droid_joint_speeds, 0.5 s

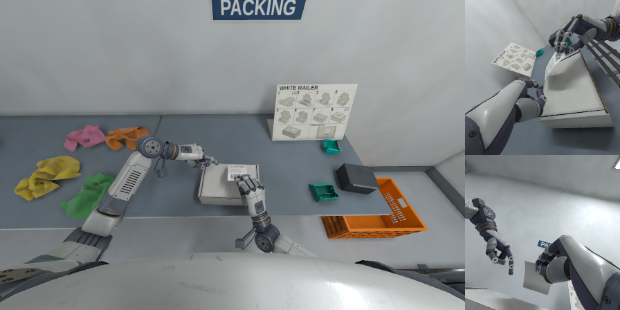R joints -9 27 -51 104 42 52 -28, 399 -22 963, 87 49 -11, 17 -7 98, 0, tips 16 40 124, 21 51 125, 5 52 126, -12 54 121, -27 49 109. L joints 16 31 -19 108 69 -74 -42, 481 129 930, 6 -18 -98, -33 92 -19, 0, tips 32 -78 94, 28 -110 121, 5 -40 64, -10 -38 59, -22 -37 54. Torso joints 781. Base. Head 0 53. Camera 125 0 1485, 60 0 -80, 0 -100 0

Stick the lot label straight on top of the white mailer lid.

[0.01, -0.02, 0.00, -0.01, 0.00, -0.02, -0.01, 1.00, 0.000, -0.005, 0.002, 0.000, 0.004, 0.002, 0.000, 0.002, 0.000, 0.000, 0.000, 0.000, 0.000, 0.000, 0.000, 0.03, -0.02, -0.02, -0.04, 0.00, -0.01, 0.00, 1.00, 0.000, 0.000, 0.000, 0.000, 0.000, 0.000, 0.000, 0.000, 0.000, 0.000, 0.000, 0.000, 0.000, 0.000, 0.000, 0.000, 0.000, 0.000, 0.000, 0.00, 0.00]
